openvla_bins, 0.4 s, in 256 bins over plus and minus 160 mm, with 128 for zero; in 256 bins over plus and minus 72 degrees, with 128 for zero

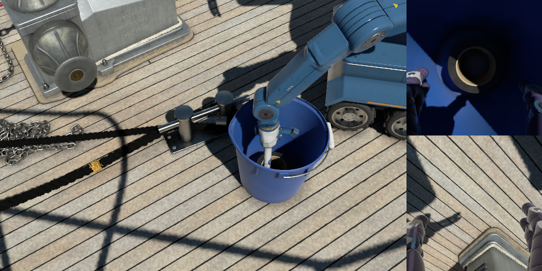R 158 -617 1635, 3 58 81, -23 80 -56, 126, tips 0 -75 146, 12 74 147, -12 74 147. L 212 57 1303, 19 60 78, -27 79 -54, 126, tips 0 73 146, 12 -71 147, -12 -72 147. Camera 1243, -3 -58 -81

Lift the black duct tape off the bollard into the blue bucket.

128 128 128 128 128 128 255 128 128 128 128 128 128 128 128 128 110 87 77 127 130 127 255 128 128 128 128 128 128 128 128 128
